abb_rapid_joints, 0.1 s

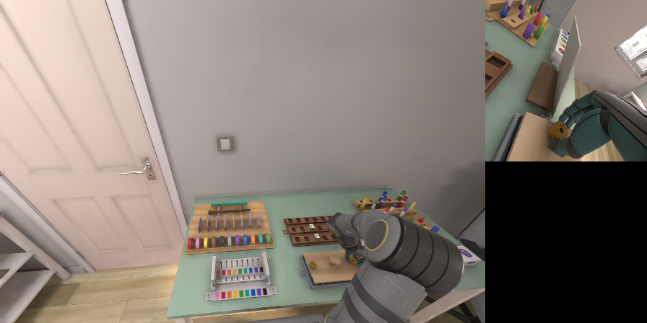R joints 60 27 27 118 113 -54 -51, 314 -309 62, 0 0 -100, -43 -90 0, 25, tips 13 20 105, 18 58 105, 4 58 105. Torso joints 510. Base. Camera 28 150 724, 84 -8 -53, -9 -100 0
MoveAbsJ [59.9,27.0,26.6,117.8,113.4,-54.0,-51.5], vmax, fine, tool0;
g_MoveTo 25.5;
Set_thumb [12.5,20.0,104.6];
Set_index [17.8,58.3,105.1];
Set_middle [3.9,57.8,105.1];
Set_torso [509.6];
Set_base [0.0,0.0,0.0];

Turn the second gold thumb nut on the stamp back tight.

MoveAbsJ [58.5,29.9,26.1,113.1,118.4,-60.1,-47.5], vmax, fine, tool0;
g_MoveTo 22.7;
Set_thumb [12.6,19.6,104.5];
Set_index [17.8,54.2,105.1];
Set_middle [3.9,52.7,105.1];
Set_base [0.0,0.1,0.0];
